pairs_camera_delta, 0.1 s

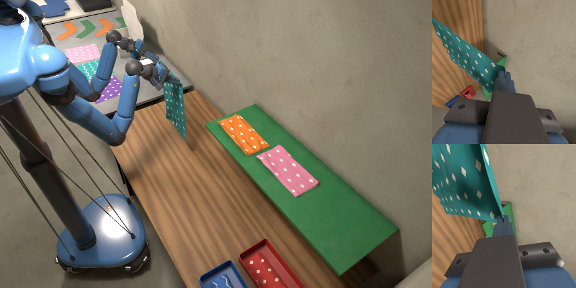R -189 -301 1440, 70 8 71, 49 -78 -39, 2. L -309 -443 1575, 85 34 40, 49 -78 -38, 2. Base. Camera 1348, 2 -70 -72

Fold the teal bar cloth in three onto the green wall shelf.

R: position x=+0 y=+0 z=+0 rotation rx=+0.0 ry=+0.0 rz=-0.1 grip=-2 | L: position x=+0 y=+0 z=+0 rotation rx=-0.1 ry=+0.0 rz=-0.1 grip=-1 | base forward=+0 left=+0 turn_left=+0.0
